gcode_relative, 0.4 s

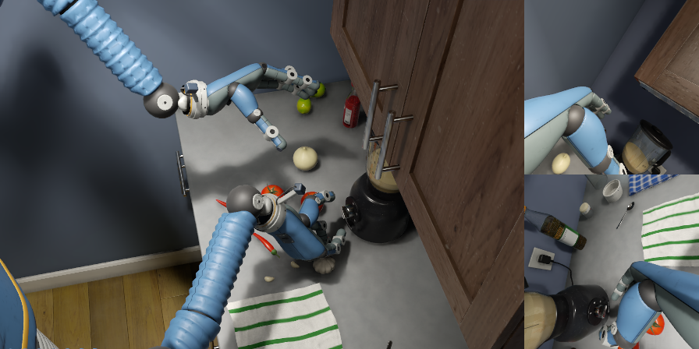R 961 -78 1004, 80 44 -40, 3 -70 -71, 47, tips 26 24 198, 27 125 200, 10 70 120, -18 64 106. L 914 83 1249, 65 -66 -38, -75 -65 -13, 154, tips 26 18 196, 37 -167 198, 7 -168 200, -22 -168 194. Camera 425 -872 2362, 24 57 -78, 92 -39 0

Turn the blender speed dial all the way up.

T1 G91 G1 X-37.4 Y2.1 Z11.9 A-13.4 B-1.7 C0.8 S47.1
